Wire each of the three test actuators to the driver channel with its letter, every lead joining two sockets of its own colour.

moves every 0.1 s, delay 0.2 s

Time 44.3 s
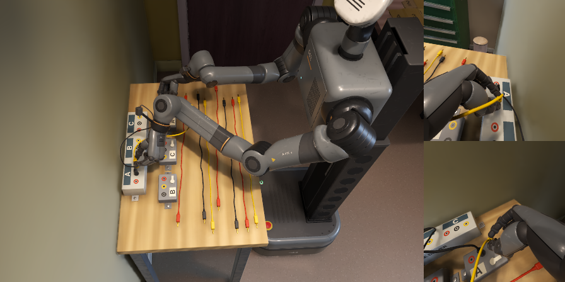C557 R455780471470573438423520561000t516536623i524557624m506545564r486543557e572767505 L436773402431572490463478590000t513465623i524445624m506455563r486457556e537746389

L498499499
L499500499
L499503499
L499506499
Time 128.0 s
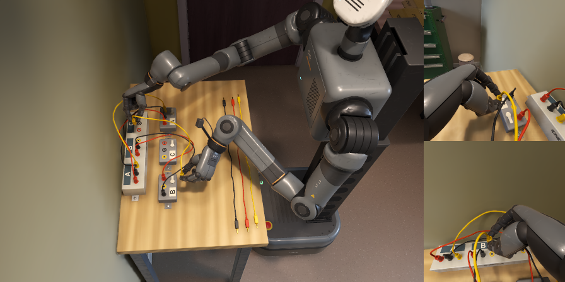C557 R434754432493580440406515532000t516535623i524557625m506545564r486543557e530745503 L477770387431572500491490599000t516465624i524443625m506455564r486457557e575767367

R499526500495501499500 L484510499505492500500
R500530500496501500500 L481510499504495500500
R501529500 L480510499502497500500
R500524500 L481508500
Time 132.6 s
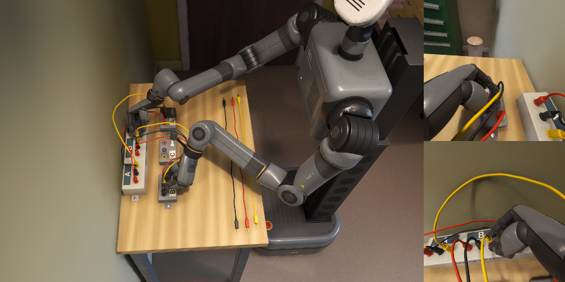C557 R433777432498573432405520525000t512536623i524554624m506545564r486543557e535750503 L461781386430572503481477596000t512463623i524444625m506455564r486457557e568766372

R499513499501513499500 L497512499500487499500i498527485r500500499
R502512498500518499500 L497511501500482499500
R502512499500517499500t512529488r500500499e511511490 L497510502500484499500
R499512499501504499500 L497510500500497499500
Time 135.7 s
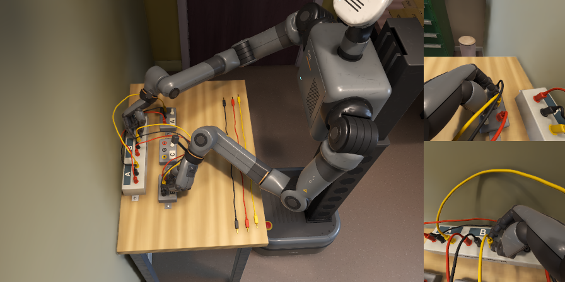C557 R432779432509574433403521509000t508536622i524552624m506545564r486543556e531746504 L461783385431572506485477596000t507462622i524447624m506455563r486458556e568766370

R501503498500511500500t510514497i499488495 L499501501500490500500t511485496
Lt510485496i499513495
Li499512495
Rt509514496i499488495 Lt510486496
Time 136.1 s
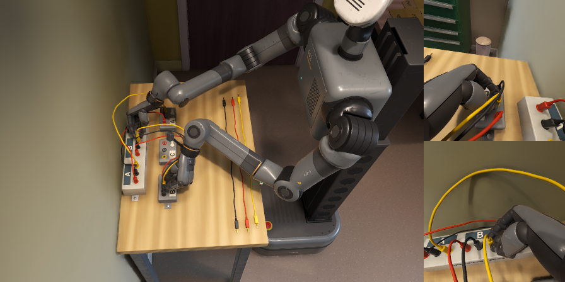C557 R432779432494574433407520531000t509536623i524553624m506545564r486543556e536751502 L461783385431572492466477591000t508462623i524446625m506455563r486458556e564764377

hold
hold
R500501500i499488495 L499501500i499512495
R500500501t508509498i499493497m500499502r500499502 L500500501t509491498i499507497m500500503r500501502
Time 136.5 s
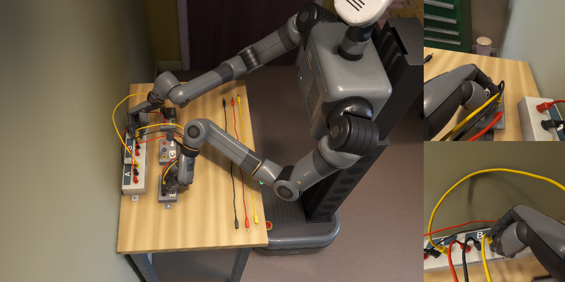C557 R432779432493574433407520531000t509535623i524553625m506545564r486543556e536751502 L461783385431572492465477591000t508462623i524446625m506455563r486458556e563764377

R500500500500498500500t507501499i500502499m500500506r500498506 L500499501500502500500t508500500i500499499m500500506r500501505
R500500500500495500500t507496500i501508500m500499510r500499507 L500499500499506499500t507506501i501493500m500501510r500502510
R500499499501491500500t507495500i501508500m500500509r500500507 L500500500499509498500t508507500i501493500
R500498499501489500500t505496501i501507501r500499505 L499500499499511498500t506506500i501494500m500500505
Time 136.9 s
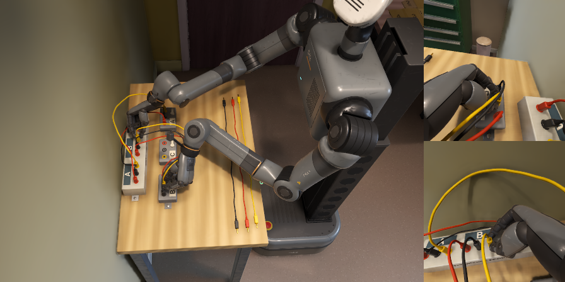C557 R432779432495574433406520529000t512534623i524556625m506544567r487541560e536751503 L461783386431572493468477592000t511464623i524443625m506455567r487459559e564765376

R500499499501491500500t502498501i500503501r500499504 L498500499499510499500i501494501m500500503r500500502
R500500499501493500500t500499500i500501500m500500501e494493506 L498500499499507500500i500494501
Rt499501500i500499500 L498501499499504500500i501493501
R499501501500499500500 L498501499t499503500
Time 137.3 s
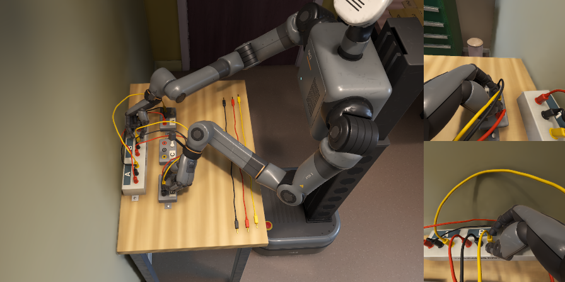C557 R433778432503575434404520517007t518530624i525563625m506544575r487540566e534748504 L461782386432574501479480596004t518469623i525441624m506456574r487460566e566765373

Lt499503501i501492502
Lt498503501
Rt500503500i500496500 Lt498501501i501493502
Rt500505500i500494500 Lt498497501i500495501
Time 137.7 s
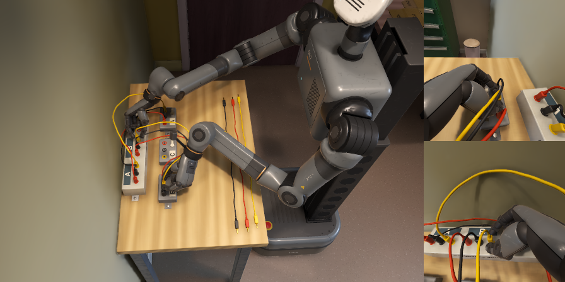C557 R433778432506575434403520514006t517531624i525562625m506544575r487540567e533747505 L461782386433574503482481597004t519468623i525440624m506456575r487460566e567765372

Ri500494500 Lt498496500i500496501
Rt500505500i500493499 Lt499495500
Rt500503499 Lt500494500
Rt501510497i499489496m500500498r500500498
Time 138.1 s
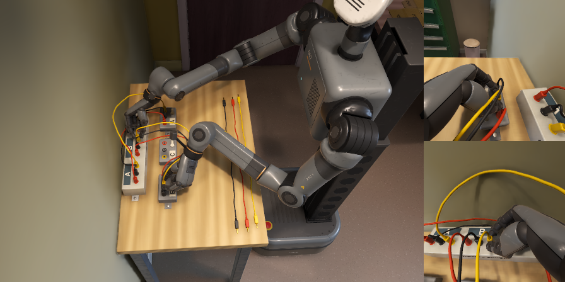C557 R433778432505575434403520514001t517534624i525559626m506544575r487540567e533747506 L461782386433574503482481597001t517466624i525440624m506456575r487460566e567765372

Rt502516495i499483494m500500497r500500497 Lt501495498i500503499m500500499
Rt502517495i499483493 Lt501489496i499509497m500500497r500500497
Rm500500497r500500497 Lt502485494i499514495
Ri499483493m500500497r500500497 Li499513496m500500497
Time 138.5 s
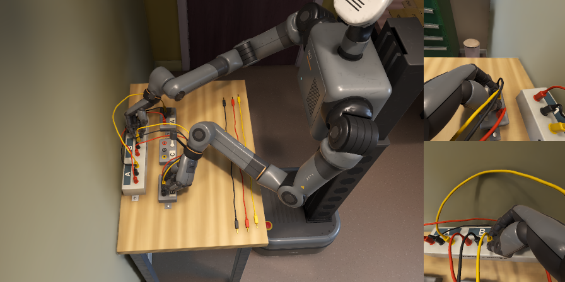C557 R433778432505575434403520514000t516535624i524556626m506544573r487540565e533747505 L461782386432574503483481597000t516463624i525440624m506456575r487460566e567765372

Rm500500497 Lm500500497r500500497
Rm500500497r500500497 Lm500500497r500500497
Lm500500497
Rm500500497r500500497 Lm500500497r500500497
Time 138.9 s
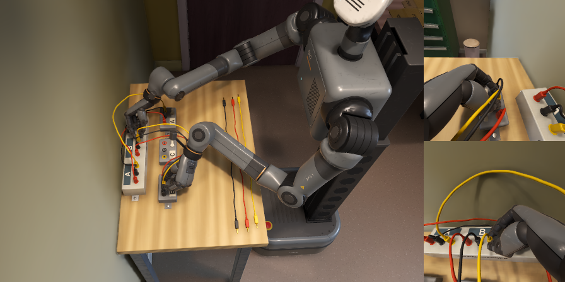C557 R433778432505575434403520514000t515535624i524556625m506544570r487540562e533747505 L461782386432574503483481597000t515462623i525441624m506456571r487460563e567765372

hold
R499501499500499500500t503519493i498480491m500500497r500501498 L499501499500501500500t504482494i499515494m500500497r500499497
R498500499500496500500t505528488i498472485 L499499498500504500500t505474489i498523489m500500497
R497500498500493500500t505531486i497470483m500501498 L499498497500508499500t505471487i498525487e503499488
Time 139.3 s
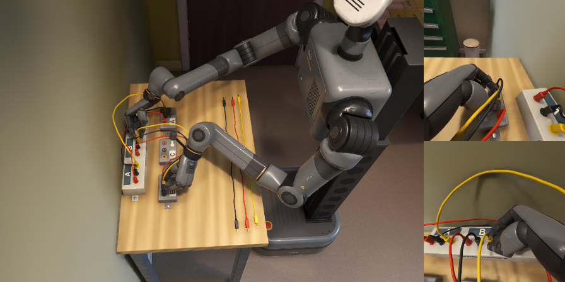C557 R433778432506575434403520514000t515535624i524556625m506544566r487541558e532747505 L461782386432574503483480597000t515462623i525441624m506456567r487459559e567765372

R496503498500491500500r500501499 L498502497500509500500i498526487m500499498r500499499
R496507498500492500500m500501499 L498505497500507500500
R498510499500502500500r500501499 L498508498500497500500m500499499r500499499
R500512500501513500500 L497511499500487499500
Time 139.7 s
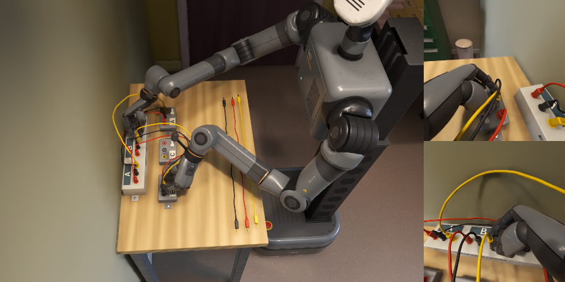C557 R432778432513575435402520504000t509538622i524554625m506545564r487542557e530745505 L461782386433574510493481598000t512461623i524442624m506456564r487458557e568765368

R501512500501518500500 L498512500500482499500
R501512500500517499500 L498512500500483499500
R499512500500504499500 L497511498500496498500
R497512500501491499500 L497510496500509498500
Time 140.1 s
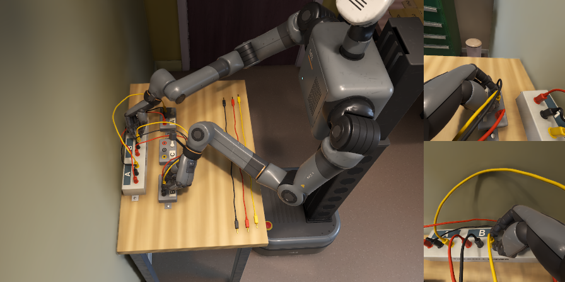C557 R432779432498575433404519523000t506540621i524552624m506545564r486543557e534749503 L461783386431573496474480594000t512461623i524443624m506455564r486458557e564765375

R497512500501491499500 L498510496500509498500e507502485
L497510497500504498500
R498512500
hold
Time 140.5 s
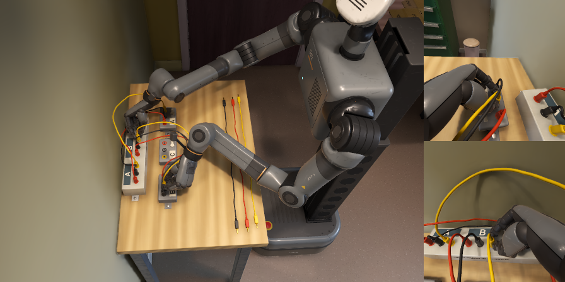C557 R432779432505575434403518514000t506540621i524553624m506545564r486543557e532747504 L461783386432573503483480597000t512461623i524443624m506455564r486458557e566765371

hold
hold
R497514499501497499500 L496511496500506498500t508471487i498525487
R497515498501494499500i498472484 L495511495500510498500t509470486
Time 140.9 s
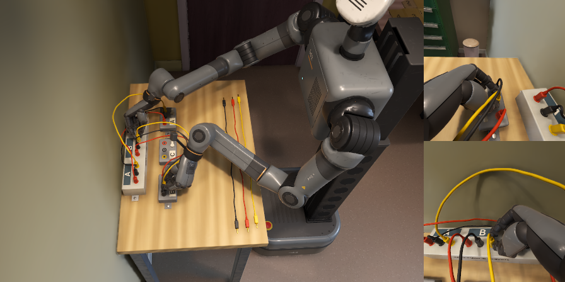C557 R432779432505575434403519514000t506540621i524553624m506545564r486543557e532747504 L461783386432573503483480597000t512461623i524443624m506455564r486458557e566765371

R497516498501493498500 L495512495501500498500t509470486i498525486
R496516498501493498500 L495513497501488498500
R496517498501493499500 L495513499500484498500i498525486
R497517498500493499500 L496513499500486498500
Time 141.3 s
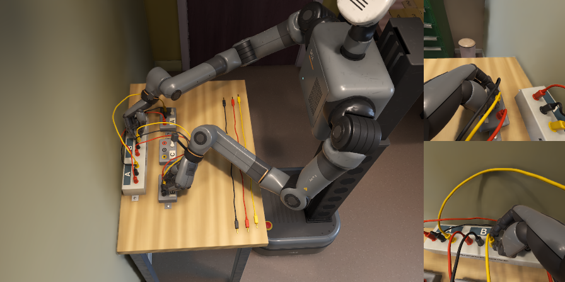C557 R432779431510575434402519506000t506540621i524552624m506545564r486543557e530745504 L461783386432573505485480597000t511462623i524444624m506455564r486458557e567765370

R497516498501494498500 L496512497500498498500
R498516499501496498500 L496510495500510498500
L496510495500509498500
R498516498500499499500
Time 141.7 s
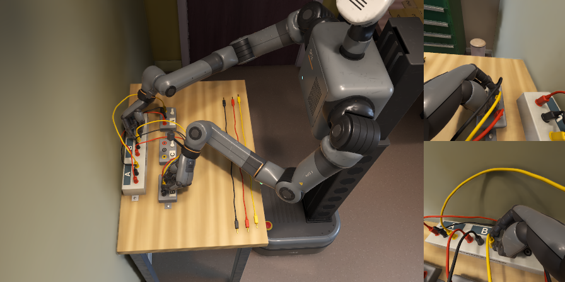C557 R432779431517575436402519496000t506540621i524551624m506545564r486543557e527742504 L461784386432573500478480596000t512462623i524444624m506455564r486458557e565765374

L495510497500501498500
hold
hold
hold
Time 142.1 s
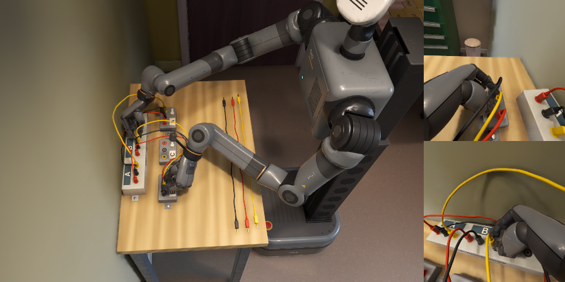C557 R432779431517575436402518495000t506540621i524551624m506545564r486543557e527742504 L461784386432573501481480596000t512462623i524444624m506455564r486458557e566765373

R500515498501504498500 L497505498
R501515497501508498500 L500501500
R501515497501509499500 L500500500
R502515497500508499500
R501515496500502499500
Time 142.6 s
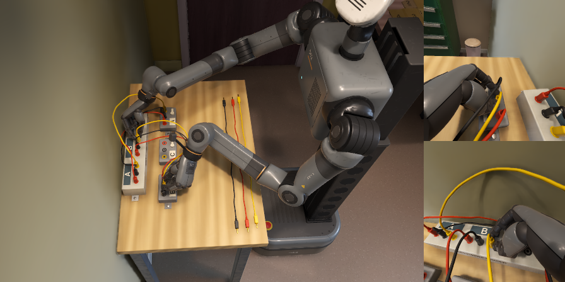C557 R431780431513575435402519503000t505539621i524550624m506545564r486543557e529744504 L461783386433574502481480596000t512462623i524444624m506455564r486458557e566765373

R500516496500495499500e497497499
R500516496500491499500e495494500 L500501500
R500515497500491499500e495495499
R501515497
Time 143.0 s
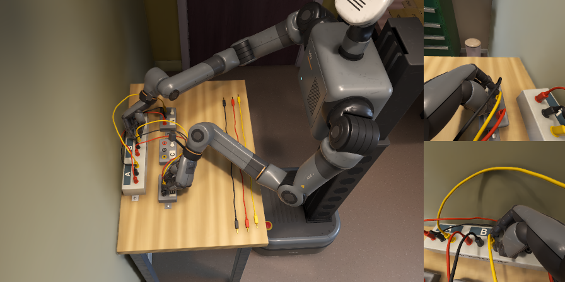C557 R431780431513575435402519502000t504539621i524549623m506545564r486543557e528743504 L461783386433574502481480596000t512462623i524443624m506455564r486458557e566765373

hold
hold
R501508499t515524491i498478487 L499500499t508472488i498523488
R500502500t515522492i498480489 L497500498t507474489i498521489e498498496
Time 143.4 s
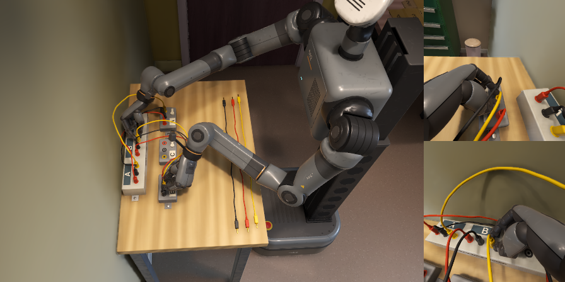C557 R431780431517575436402519496000t504539621i524549623m506545564r486543557e527741504 L461783386433574502481480596000t512462623i524444624m506455564r486458557e566765373

R499501500t515520494i499481490 L497498498t507476490i498520490
Rt515519494i499482490 L498496498t508476491i499518491
R500502500i499483491 Lt508477492i499518492
Rt514519494 Lt508478492i499517492
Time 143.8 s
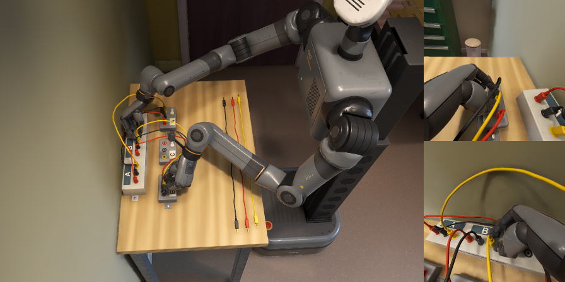C557 R431779431518575437402520496000t504539621i524550624m506545564r486543557e527741505 L461783386433574502481480596000t511462623i524444624m506455564r486458557e566765372

Ri499484492
Rt514518495
Rt511514497i499488494 Lt508479493i499516493
R500501500t504505499i500496498 L499501499t508481493i499515493
R500500499t500500499i500501500 L499505500t508481494i499514494
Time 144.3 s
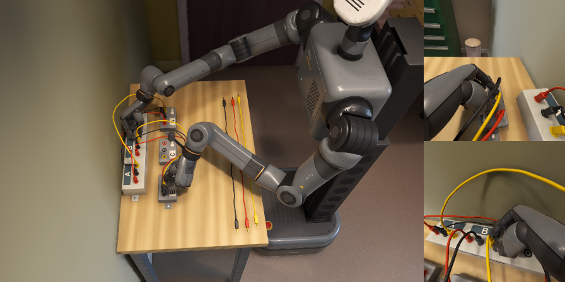C557 R431779431518575436402520496000t504539621i524550624m506545564r486543557e527741505 L461783386433575502481480596000t511462623i524444624m506455564r486458557e566765372

Rt500499500 L499506499t507487496i499510496m500501502r500500502
Rt500498500i500501500 L499505499t506499499i500501499m500500506r500502506
Rt501497500i500501499 Lt505506500i500495501m500502508r500502507
Rt503494501i501507500m500500502r500499502 Lt505507500i501494501m500500509r500501505
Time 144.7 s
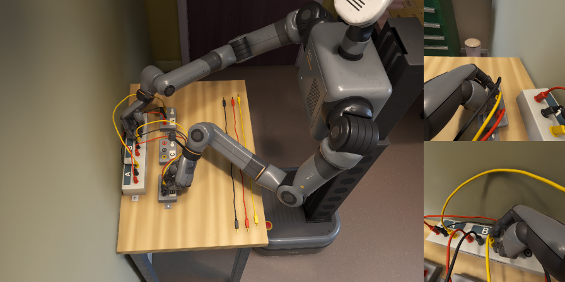C557 R431779431518575436402520496000t503537621i524553624m506545564r486543557e527741505 L461783386433574502481480596000t512462624i524443624m506455565r487458558e566765372

Rt509492502i501509500m500499505r500499505 Lt504506500r500500505
Rt512493502i501510500m500498507r500499505 Lt503505500i501493501
Rt509497502i500505501m500499508r500499506 Li501492501m500500501
Rt507500501i500501501r500499505 Li501491501
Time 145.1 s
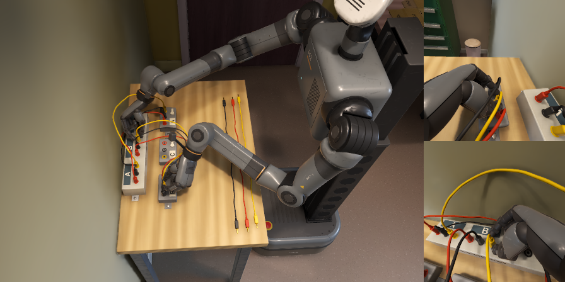C557 R431779431518575436402520496005t508530622i525560624m506545567r487541560e527741505 L461784386433574501481481596002t517468623i524442624m506456574r487459565e566765372

Rt505501501m500500504r500499504 L500500499t500505501i501490502
Rm500500502r500500503 L502496499
R499500499t503502500 L509488498501501500500t499505501i501491502
Rr500500501 L517480498501503501500t498504501
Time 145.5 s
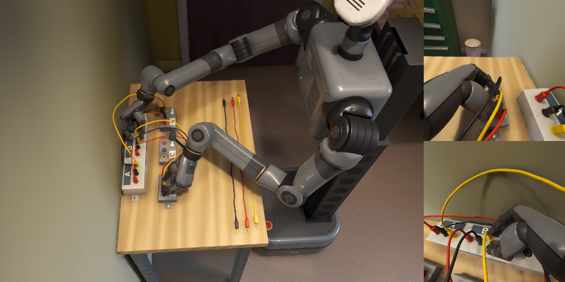C557 R431779431518575436402520496009t517528624i525562625m506544574r487540566e527741505 L461783386433574501481481596005t519469623i525439624m506456575r487459566e567765372

R501498500500502501500 L527475496500506500500t498500500i500496501
R503498501500504501500t501504499 L533472494500510500500t499497500i500504500e524504481
R504498502500508500500 L534472491499513499500i500506499e526502474
R505498502500512499500t500503499 L533474487498514498500e526500473
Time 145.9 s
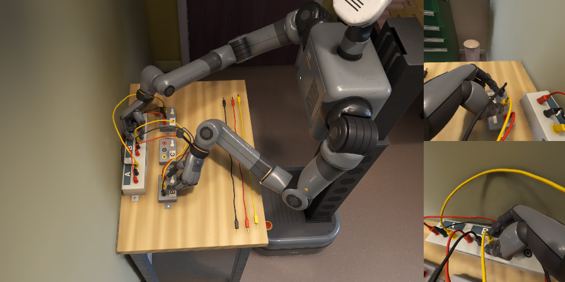C557 R431779431516575436402519498009t518528624i525562625m506544575r487540567e528742506 L470774385433574507488480597012t517473624i525432626m506456575r487459567e575767367

R505498501500513500500 L527480485495514496500
R504499500500514500500t498500500 L521485483493513495500
R503500500500514500500t498499500 L516491483491512493500
R502500500500514500500 L512495483488510492500
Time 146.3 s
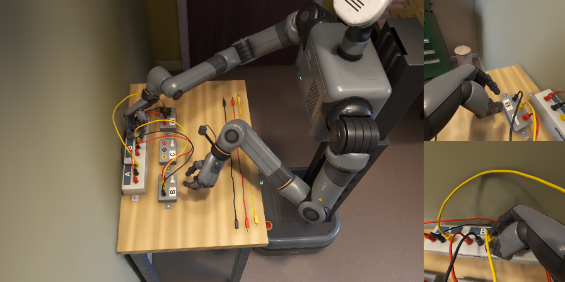C557 R433778432505575434403519515006t519531623i525563625m506544575r487540567e533747506 L484764380439577516508486599007t517470624i525437625m506456575r487459567e585766356

R503501499500514500500 L510497483487509492500
R502500499500514500500 L510498483488510491500
R503501499500514500500t500501500 L510498483488510491500e503488477
R502500499500515500500 L509497483487510492500e502487476
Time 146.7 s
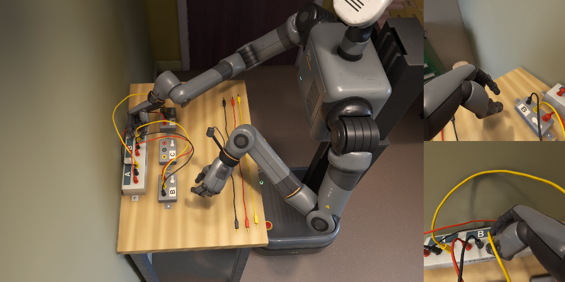C557 R433778432492575434408519533007t517530623i525562625m506544575r487540567e536751504 L489762373449585512521499598007t517470624i525437625m506456575r487459567e586764350

R502501499500515500500 L508498483487510492500e502488479
R502501499500514500500 L507499483488509491500e503488481
R502500499501513500500 L506500485488509491500e502487481
R502500499501512500500 L506501488487510492500
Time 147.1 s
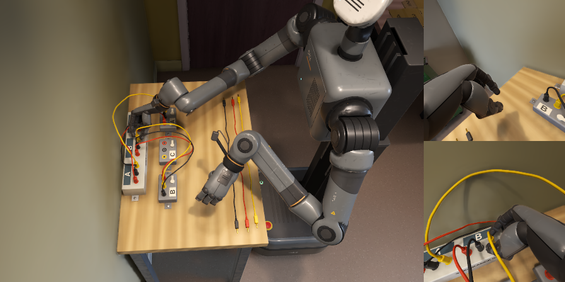C557 R434778432478575437417519552006t517531623i525562625m506544575r487540567e539754499 L494762365462593501536513592007t517470624i525437625m506456575r487459567e588759340

R501500499500510500500 L506504491487510492500
R501500499500506500500 L507506493488510492500
R501500500500503500500 L507509496488509491500
R500500500t500502500i500497500 L508510499487509491500
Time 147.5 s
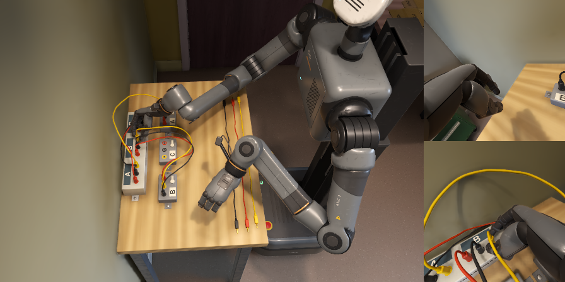C557 R434778431467575443428519567006t517531623i525562625m506544575r487540567e540755494 L497762359474596488552524582007t517470624i525437625m506456575r487459567e589753332

Rt500504500i500495500 L509511500487510492500
Ri500495500 L510512500488510492500
Rt500504500i500494500 L510512499488510491500
Rt500502500i500496499 L510511499488510491500
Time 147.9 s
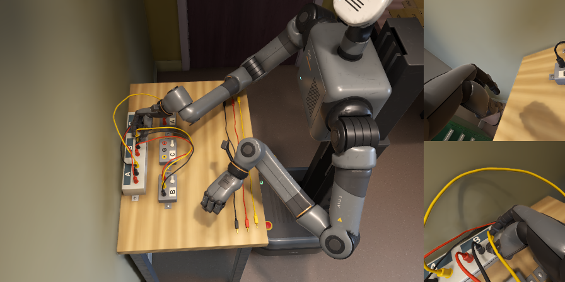C557 R434778431465575444430519569002t517533623i525560625m506544575r487540567e540755493 L502767358485594470568531566007t517470624i525437625m506456575r487459567e590747326

Rt501508498i499490497m500500498r500500498 L511511500488510492500e499489490
Rt502515496i499484494m500500497r500500497 L512512500488510492500e499489491
Rt502516495i499483493 L513512500488509491500e500491493
Rm500500497r500500497 L514512500488509491500
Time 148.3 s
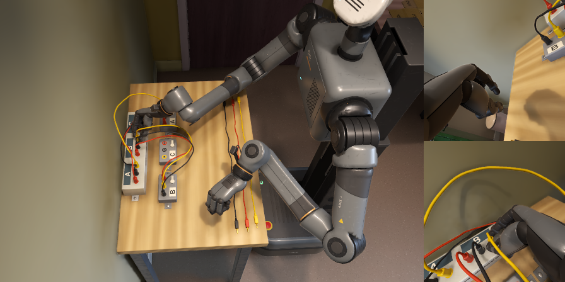C557 R434778431465575444430519568001t517533624i524557625m506544574r487540567e540756493 L506772357491590457580532551007t517470624i525437625m506456575r487459567e590744323

Rt503516495m500500497r500500497 L515513500488510492500
Rm500500497 L517514501488510492500
Rm500500497r500500497 L522515501489509492500e513500500
L526516501490507493500e524506505
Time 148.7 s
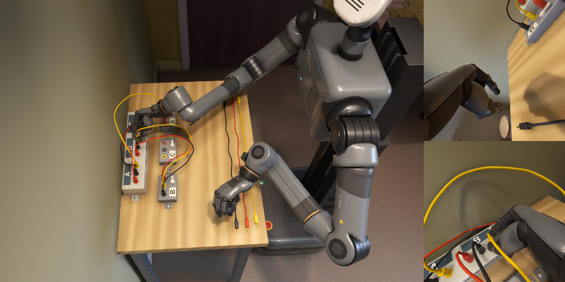C557 R434778431465575444430519568000t515535624i524556625m506544570r487540562e540755493 L513778356495579440591528530007t517470624i525437625m506456575r487459567e591740320

Rm500500497r500500497 L528514502493505495500e531508508
L527511502496503497500e533506508
Rm500500497r500501498 L522508502498502499500e530504508
L516504501e524502507
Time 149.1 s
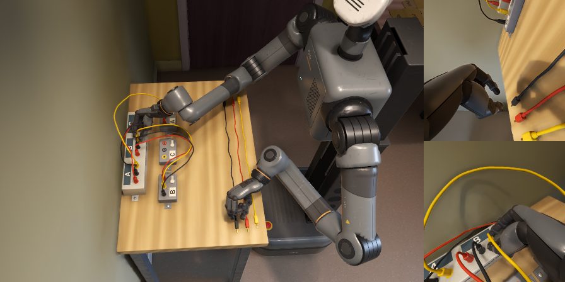C557 R434778431466575444430519568000t515535624i524556625m506544567r487540559e540755493 L525784357496571430596522517007t517470624i525437625m506456575r487459567e604742323

L508502500e513502505
Rm500501499r500501499
L500500500
hold
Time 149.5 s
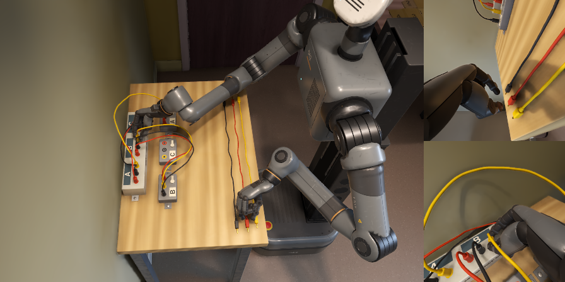C557 R434778431466575444430519568000t515535624i524556625m506544564r487541558e540756493 L530786357495571429596522516007t517470624i525437625m506456575r487459567e610743325

Rt504518494i499481492
R498500501500497500500t505528488i498473485
R497501501500494500500t506531486i498470483
R496505501500493500500r500501500
R495510502500493500500
